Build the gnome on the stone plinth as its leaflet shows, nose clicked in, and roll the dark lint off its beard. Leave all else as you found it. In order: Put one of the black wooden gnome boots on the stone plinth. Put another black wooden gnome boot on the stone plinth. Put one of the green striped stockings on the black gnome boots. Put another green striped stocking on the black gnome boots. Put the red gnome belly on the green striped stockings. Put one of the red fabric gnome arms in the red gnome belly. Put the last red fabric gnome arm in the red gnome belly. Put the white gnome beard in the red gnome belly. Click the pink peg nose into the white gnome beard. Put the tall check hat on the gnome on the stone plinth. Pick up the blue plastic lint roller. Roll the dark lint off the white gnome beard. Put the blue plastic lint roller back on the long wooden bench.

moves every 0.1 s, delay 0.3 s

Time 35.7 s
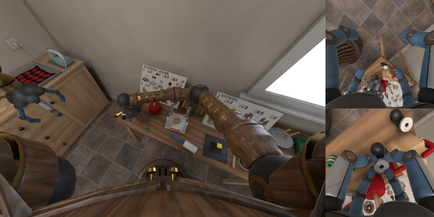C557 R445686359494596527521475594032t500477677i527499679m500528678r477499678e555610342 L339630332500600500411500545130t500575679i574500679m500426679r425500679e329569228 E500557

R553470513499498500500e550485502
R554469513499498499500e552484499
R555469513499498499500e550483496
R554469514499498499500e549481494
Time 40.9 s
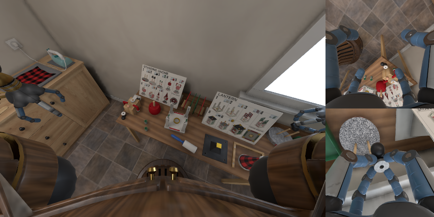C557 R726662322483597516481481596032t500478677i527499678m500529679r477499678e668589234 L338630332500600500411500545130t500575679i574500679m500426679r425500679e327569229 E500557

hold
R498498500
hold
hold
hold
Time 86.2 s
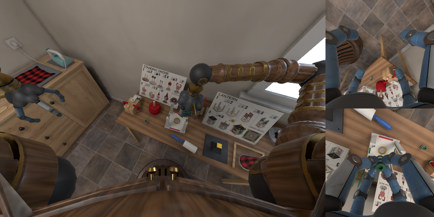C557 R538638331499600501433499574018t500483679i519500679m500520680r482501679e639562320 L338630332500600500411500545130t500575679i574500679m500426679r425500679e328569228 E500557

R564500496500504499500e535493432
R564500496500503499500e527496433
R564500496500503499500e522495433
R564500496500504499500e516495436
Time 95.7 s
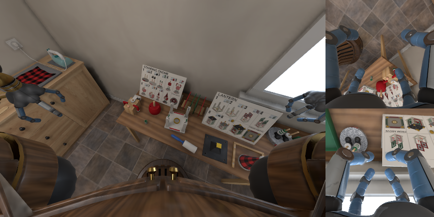C557 R690636326501600501466500594044t500468679i532500679m500532679r468500679e670556223 L338630332500600500411500545130t500575679i574500679m500426679r425500679e328569229 E500557

R436499507e502499516
R436501506e502501521
R436499507e503500524
R436501506e502502530
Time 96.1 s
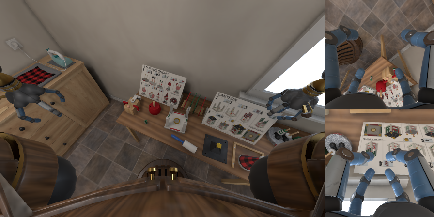C557 R662635329501600501466500594044t500468679i532500679m500532679r468500679e670554225 L338629332500600500411500545130t500575679i574500679m500426679r425500679e328569229 E500557

R436499506e501500535
R436500506e500503540
R437499506e498500544
R437500506e495501550
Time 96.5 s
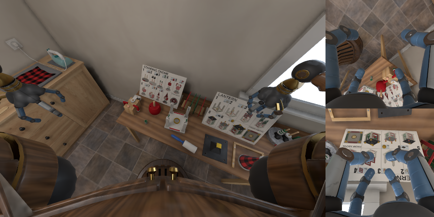C557 R634636332501600501466500594044t500468679i532500679m500532679r468500679e671554235 L338630332500600500411500545130t500575679i574500679m500426679r425500679e328569229 E500557

R437500505e492503554
R438499506e489504557
R438500506e484503561
R437500506500500501500e480503563
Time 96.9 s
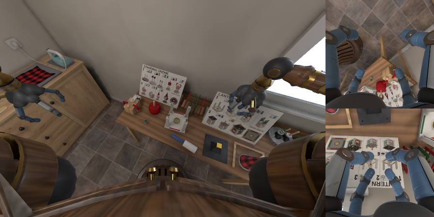C557 R606635335501600500466500594044t500468679i532500679m500532679r468500679e671553254 L338629332500600500411500545130t500575679i574500679m500426679r425500679e328569229 E500557

R437499506e476503563
R438499505e469503563
R438499505e463503563
R438499505e460506560
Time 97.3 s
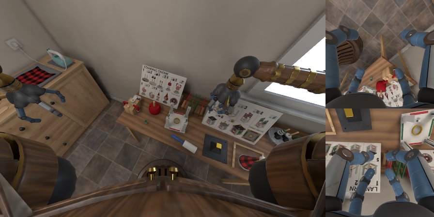C557 R578636339501600500466500594044t500468679i532500679m500532679r468500679e664555281 L338630332500600500411500545130t500575679i574500679m500426679r425500679e328569228 E500557

R438499506e455503557
R439500506e451503553
R439499506e448505549
R439499506e444505545
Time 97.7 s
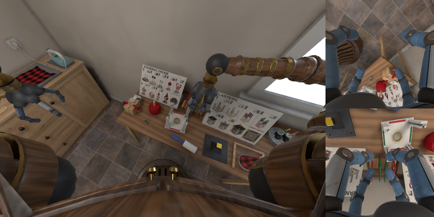C557 R550635341501600500466500594044t500468679i532500679m500532679r468500679e649555309 L338630332500600500411500545130t500575679i574500679m500426679r425500679e328569228 E500557

R439500505e443505540
R439499505e441503535
R439498506e441502530
R439499507e439505526
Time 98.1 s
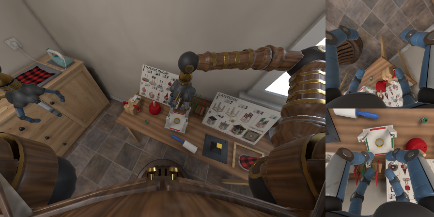C557 R523635344501600500466500594044t500468679i532500679m500532679r468500679e625556332 L338630332500600500411500545130t500575679i574500679m500426679r425500679e328569228 E500557

R439503506e438507522
R440508506e440507517
R446521505e445515513
R453534505e451522508
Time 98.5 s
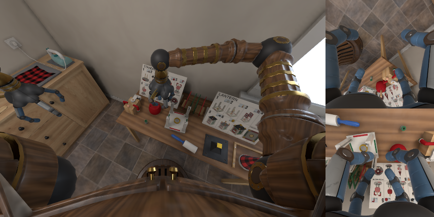C557 R491636348501600500466501594044t500468679i532500679m500532679r468500679e592558348 L338630332500600500411500545130t500575679i574500679m500426679r425500679e329569228 E500557

R467546504e463527504
R481557502e477536500
R493560501e488535498
R500563500e494537496
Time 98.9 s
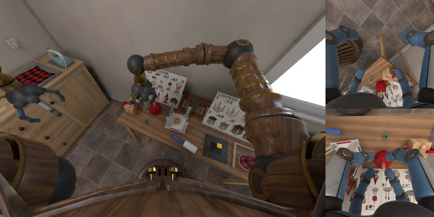C557 R468646350501600500466501594044t500468679i532500679m500532679r468500679e570565352 L339629332500600500411500545130t500575679i574500679m500426679r425500679e329569228 E500557

R503559500e497536495
R503551500e496529495
R503538500e497522496
R502524500e498515497
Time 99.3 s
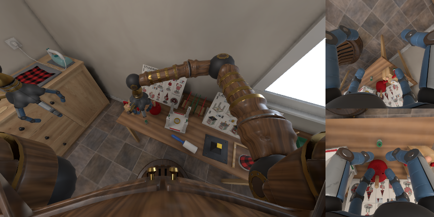C557 R464670351501600500466501594045t500468679i532500679m500532679r468500679e566578351 L339630332500600500411500545130t500575679i574500679m500426679r425500679e329569228 E500557

R502512500e500508498
Re500504499
hold
hold
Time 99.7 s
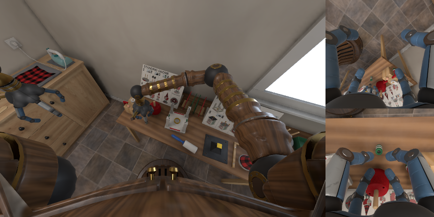C557 R464687351500600500466500594045t500468679i532500679m500532679r468500679e565587350 L339630332500600500411500545130t500575679i574500679m500426679r425500679e329569227 E500557

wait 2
R502499499
hold
R502499499
hold
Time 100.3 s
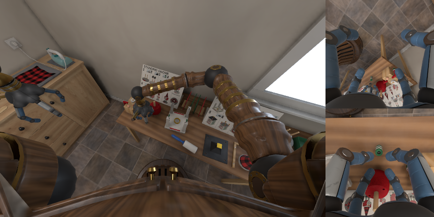C557 R465689351500600500466500594045t500468679i532500679m500532679r468500679e565588350 L339630332500600500411500545130t500575679i574500679m500426679r425500679e329569228 E500557

hold
R501507498
R501515498
R501523498e493512497
R501529498e492515496
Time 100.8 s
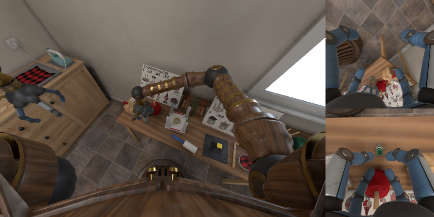C557 R465688351500600500466500594045t500468679i532500679m500532679r468500679e565588350 L339630332500600500411500545130t500575679i574500679m500426679r425500679e329569228 E500557

R501527498e493515496
R501522498e495513496
R501516499e496510497
R501511500
